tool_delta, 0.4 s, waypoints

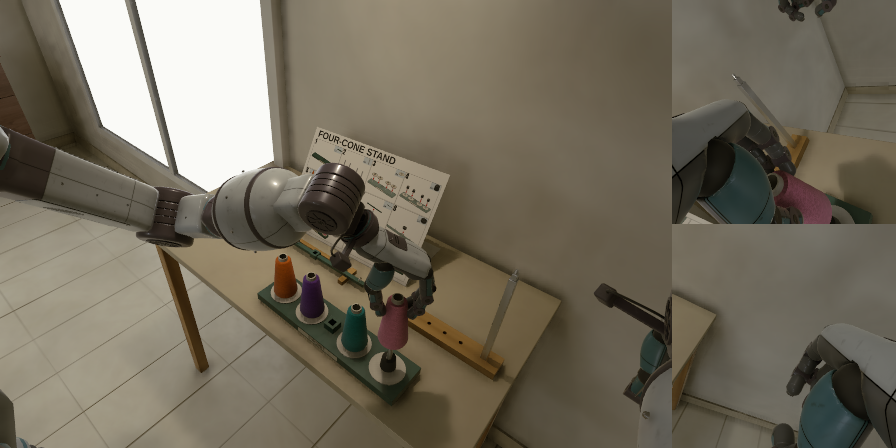R 457 547 345, 0 100 -1, 79 1 61, 20, tips 24 30 133, 25 87 135, 9 54 93. L 117 576 504, 0 100 -2, -99 0 -11, 32, tips 21 -30 153, 34 -82 154, 9 -81 154. Base. Camera 789, 1 61 79, 100 -1 0

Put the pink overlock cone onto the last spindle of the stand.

R500500500500500500501t500499500i500500500m500500499 L500500540499498500486t501484497i499508498m500508497 B500500500
